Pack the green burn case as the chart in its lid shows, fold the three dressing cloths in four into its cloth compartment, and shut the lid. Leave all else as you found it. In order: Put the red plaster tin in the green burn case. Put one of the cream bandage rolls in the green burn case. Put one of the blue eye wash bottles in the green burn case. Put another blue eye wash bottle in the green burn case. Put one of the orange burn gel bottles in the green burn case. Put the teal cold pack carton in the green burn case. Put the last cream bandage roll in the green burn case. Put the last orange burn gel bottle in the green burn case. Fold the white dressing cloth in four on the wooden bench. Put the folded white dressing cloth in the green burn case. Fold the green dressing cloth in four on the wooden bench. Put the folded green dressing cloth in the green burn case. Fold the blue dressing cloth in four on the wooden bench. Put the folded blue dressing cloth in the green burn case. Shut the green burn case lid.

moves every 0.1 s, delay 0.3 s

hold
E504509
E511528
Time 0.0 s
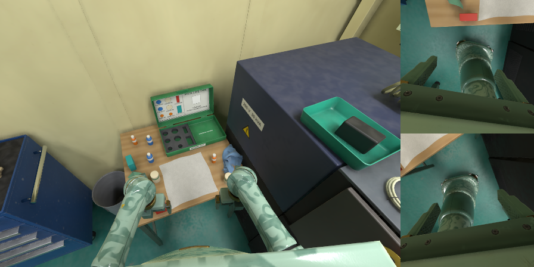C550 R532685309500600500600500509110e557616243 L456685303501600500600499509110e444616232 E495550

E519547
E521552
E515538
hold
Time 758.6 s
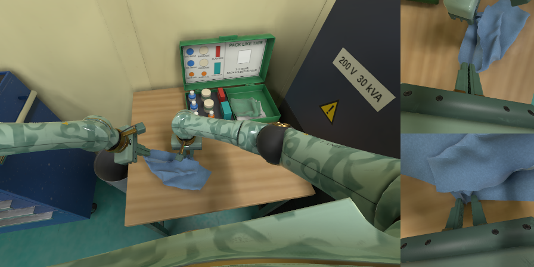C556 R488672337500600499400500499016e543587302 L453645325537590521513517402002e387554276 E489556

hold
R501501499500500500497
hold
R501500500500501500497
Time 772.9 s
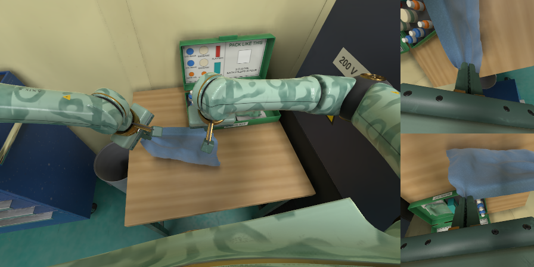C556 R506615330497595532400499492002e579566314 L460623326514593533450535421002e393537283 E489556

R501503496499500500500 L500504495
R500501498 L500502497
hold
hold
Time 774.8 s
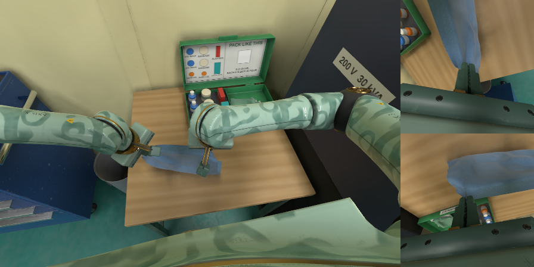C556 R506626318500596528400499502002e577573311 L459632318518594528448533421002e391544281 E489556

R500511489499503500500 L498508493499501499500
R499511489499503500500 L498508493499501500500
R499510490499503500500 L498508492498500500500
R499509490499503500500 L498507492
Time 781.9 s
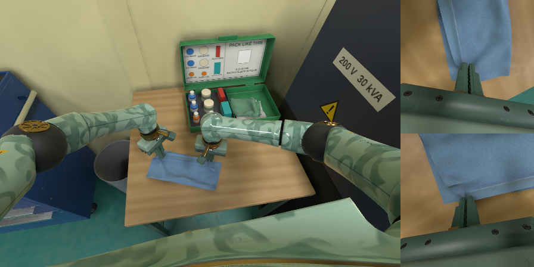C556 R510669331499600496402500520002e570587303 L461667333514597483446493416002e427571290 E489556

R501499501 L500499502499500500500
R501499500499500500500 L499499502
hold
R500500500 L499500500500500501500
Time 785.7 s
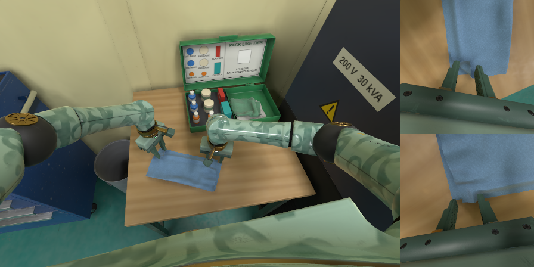C556 R515667329499600500402499520038e576586302 L460662335515598488451497413030e421565291 E489556

R500494499501500499500 L500493500501497499500
R501496499 L500495500
R500498499500500500500
R500499500
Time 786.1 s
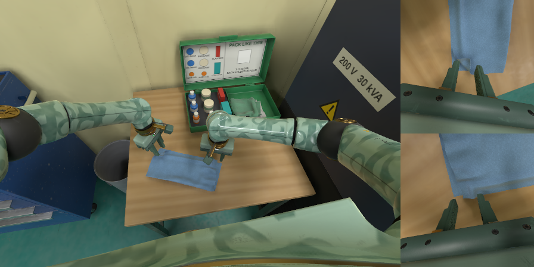C556 R515664329499600500402499520038e577585303 L460658335516598491456499410030e418563291 E489556

R500499500
hold
L500500500500500500505
L500500500501498500500
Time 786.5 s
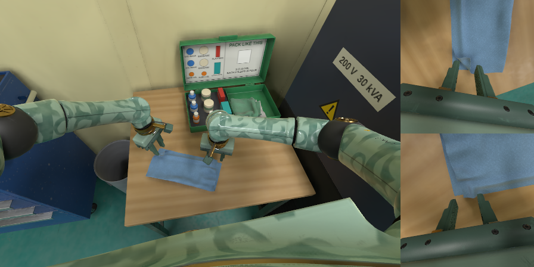C556 R515663329500600500402500520038e578585303 L460657335516598491456499410030e417562291 E489556

L500499500501496501509
L501499500502493501500
L501500500502491501505
L501500501503488502500
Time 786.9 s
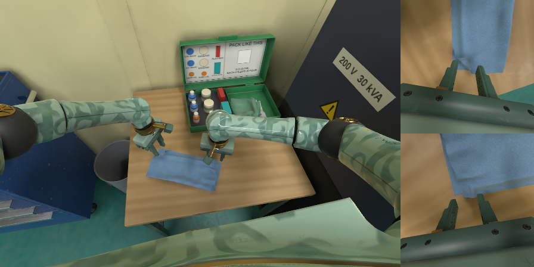C556 R515663329500600500402500520038e578585303 L460658335516598492458500409041e417562291 E489556

L501500501503486502505
L502500501503485502500
L501500501503486501505
L501500501504486502500e498497500
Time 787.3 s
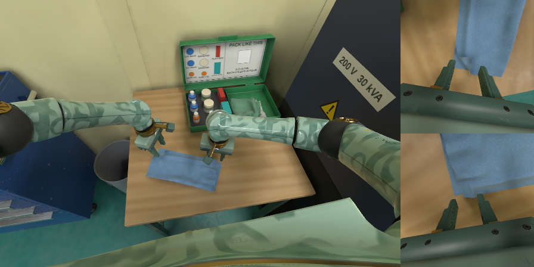C556 R515663329500600500402500520038e578585303 L461658336514599499474502403050e416559292 E489556

L501500501504485502505
L501500500503485502500e498500499
L501500501503485502505
L500500501503485502500
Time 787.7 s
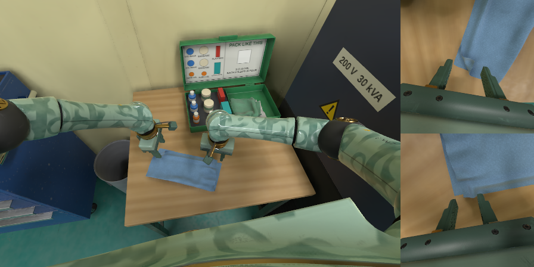C556 R515663329500600500402500520038e578585303 L461658336511599505492506401061e416558292 E489556

L500500501503486502505e501499500
L501500500504486502500
L501500500504485502500e499505498
L500500501503486501500
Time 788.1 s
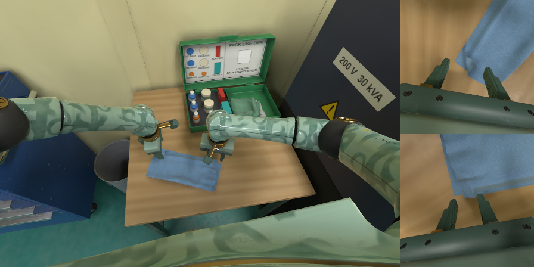C556 R515663329500600500402500520038e578585303 L461658337507599512514511402071e416557292 E489556

L500502500502488501500
L500503500502490501500
L500505499502491501500
L498507499502492501500
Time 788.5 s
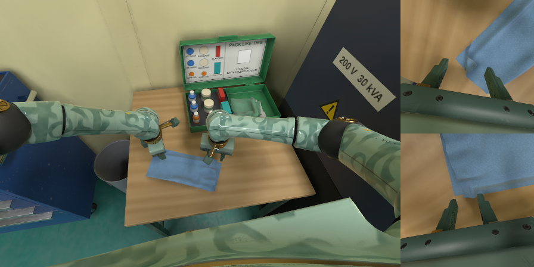C556 R515663329500600500402500520038e578585303 L461658337502599517533516407070e416559292 E489556

L497508499502493501500
L497509499501494501500
L498508499501494501500
L499507500501495501500
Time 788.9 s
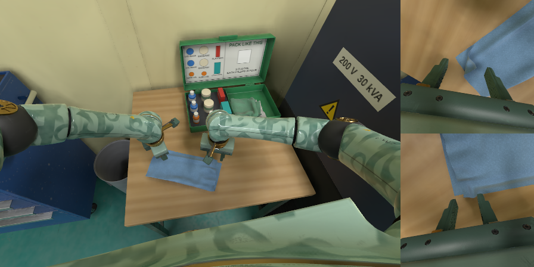C556 R515663329500600500402500520038e578585303 L461661337498598520544519412070e418560292 E489556

L499506500501496500500e501509497
L499505499501497500500e498510496
Le498508496
L500501499500499500500
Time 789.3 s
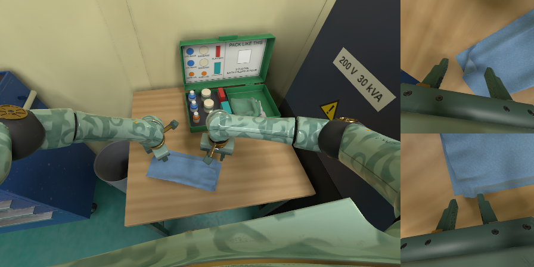C556 R515663329500600500402500520038e578585303 L460664337495598521551521416070e419563291 E489556

hold
hold
hold
L500499501
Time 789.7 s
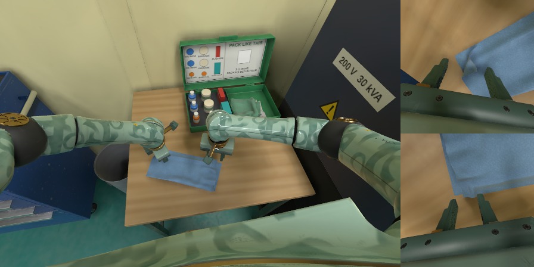C556 R515663329500600500402500520038e578585303 L460666337494598521553521418070e419566290 E489556

L499499501
L498499502
L497500503
L496500505
L496500505
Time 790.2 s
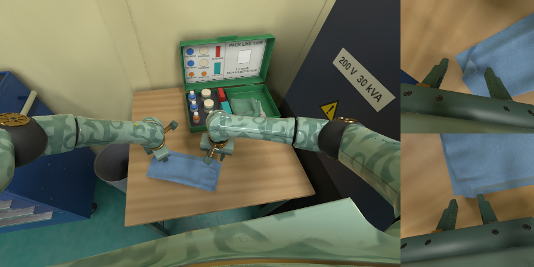C556 R515663329500600500402500520038e578585303 L459666337494598521553521418070e419566290 E489556

L496499505
L496499505
L496498505
L497497504
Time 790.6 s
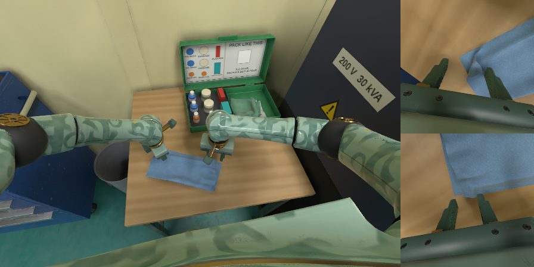C556 R515663329500600500402500520038e578585303 L458666339494598521553521418070e419566290 E489556

L497496505
L496495505
L496495505
L496496505
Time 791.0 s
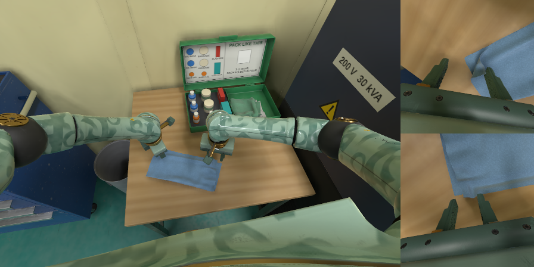C556 R515663329500600500402500520038e578585303 L457665341494598521553521418070e419566290 E489556

L496497505
L496498505
L496499505
L496499505
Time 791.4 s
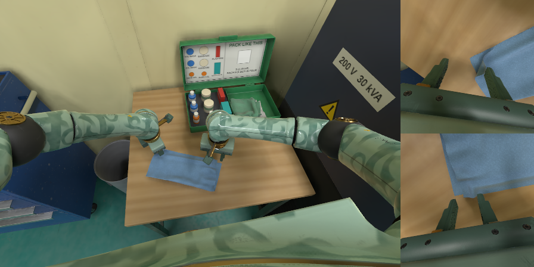C556 R515663329500600500402500520038e578585303 L455663344494598521553521418070e418565290 E489556

L496499505
L496500505
L496501505
L496501505
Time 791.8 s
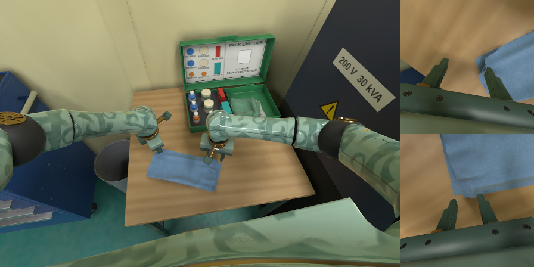C556 R515663329500600500402500520038e578585303 L453663346494598521553521418070e419566290 E489556

L496502505
L497503505
L497503505
L496502505
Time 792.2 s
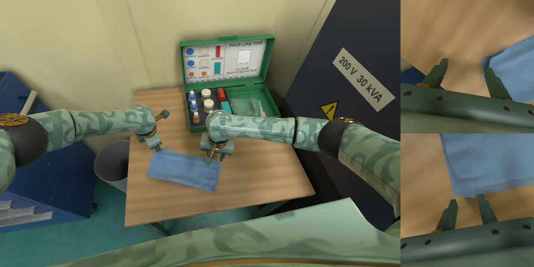C556 R515663329500600500402500520038e578585303 L451664348494598521553521418070e419566290 E489556

L496501505
L497499504
L498497503499500500500
L498494502
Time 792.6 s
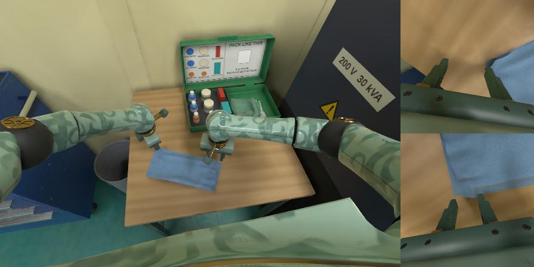C556 R515663329500600500402500520038e578585303 L450665350494598521553521418070e421568290 E489556

L499492502499500499500
L499491501
L499492501499500499500
L499493501
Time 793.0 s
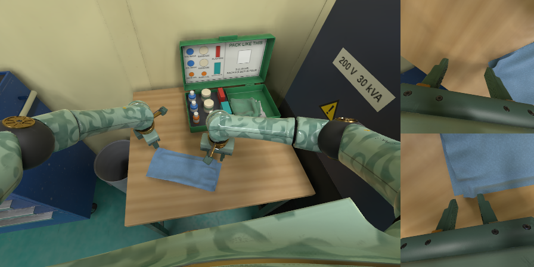C556 R515663329500600500402500520038e578585303 L449663352495598520553520417070e421568290 E489556

L499495500
L500497500499500500500
hold
hold
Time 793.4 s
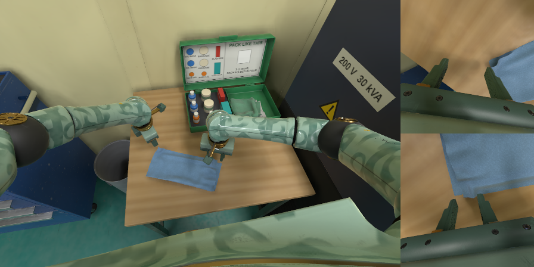C556 R515663329500600500402500520038e578585303 L449660352496598519553518417070e420566290 E489556

hold
R499499500 L501499497500499499497
R498499500 L502498493500498498500
R497499501 L503498489501496498497
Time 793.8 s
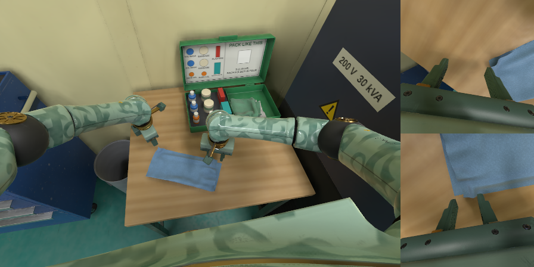C556 R515663329500600500402500520038e578585303 L449660352496598518553518417070e420566290 E489556

R496499501 L504497485501494497500
R494499501499501500500 L507496482501492496497e485490499
R493498502 L507496479501491496500e485490499
R493498502 L507497477500491496497e485492497
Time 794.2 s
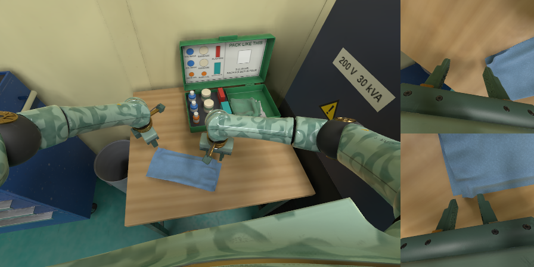C556 R514663330500600500402500520038e577585303 L450660349497598519557517420064e417565290 E489556

R493498502499500500500 L507497477500491495500e486495496
R493499501 L508497477501491495497
R493498502499501501500 L508496477501491495500
R493498502 L508497479501492496497
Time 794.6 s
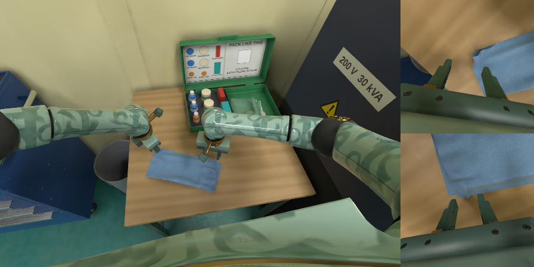C556 R511662330500600499402500521038e574585304 L452658340501598520568514428058e411561289 E489556

R492499502 L510498480501492496500
R489499502499500500500 L513500480501491496500
R487499503 L514500482502491496497
R487500504500501500500 L516502483502491496500
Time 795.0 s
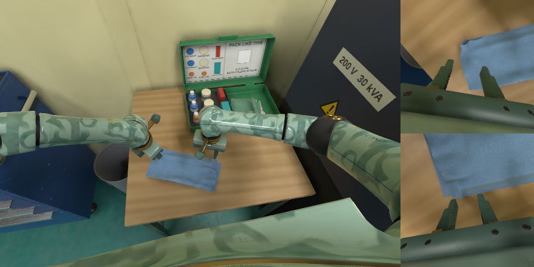C556 R508662332499600497402499522038e571585305 L456657331504597522577511437052e405560287 E489556

R486501503500501500497 L518503484502491496497
R485500503500501500500 L518503484503491496500
R485500503500501500500 L518503484503491496497
R485500503 L518503484503491496500
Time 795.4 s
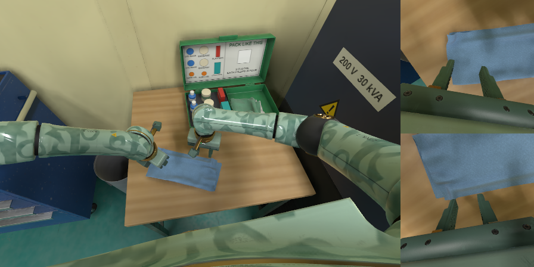C556 R503662333499600496403500522038e566585305 L462657324507597525585507448046e404562285 E489556

R485501503500501500500 L518503485503492497497e507512497
R486501503 L518503485503492497500e507512497
R486500503499501501500 L517503485503491496500e507514496
R487500503 L516503485502492496500
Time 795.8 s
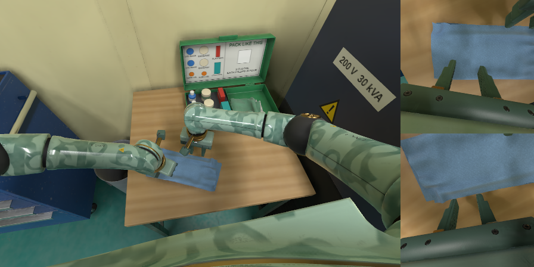C556 R496662335499600496403500524035e557585306 L470659317508595531592504462040e406569283 E489556

R488501503 L514503488502493497500
R491503502 L511505492502495499500
R493503501 L509506494501497499500
R496504500 L506507497
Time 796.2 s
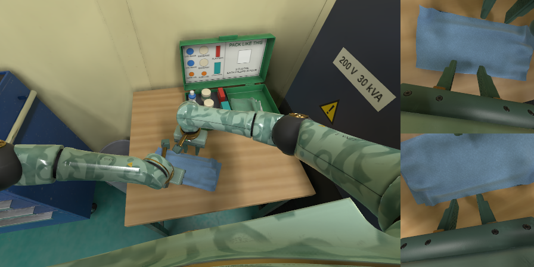C556 R491663336498600495403500525035e552585306 L476660312509593535596501471040e408573282 E489556

R497505499 L504507500
R498505499 L502506500
R498504500 L502505499
L502504500
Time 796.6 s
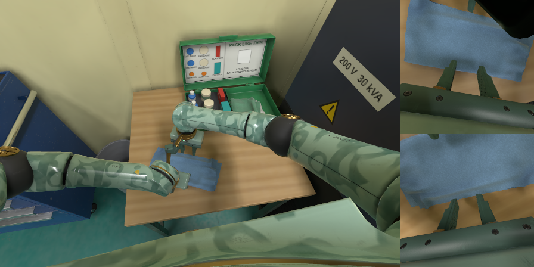C556 R488664336498600495403500524035e548585305 L480662310509593536597500476040e411578280 E489556

R499501499
L501500500
hold
R500500500
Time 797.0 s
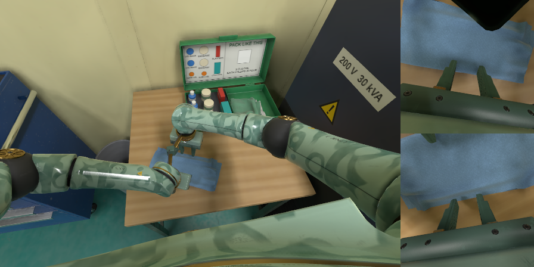C556 R488666336498600495403500524035e546585304 L481665310509593536597500475040e412579280 E489556

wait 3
L500500499
hold
L501500498
L501501498
L501501498
L500502498
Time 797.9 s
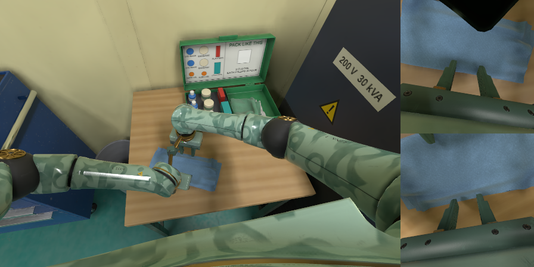C556 R487666336498600495403500524035e546585304 L481665310509593536597500475040e412579280 E489556

L500503497
L499504497
L499504497
L499504497
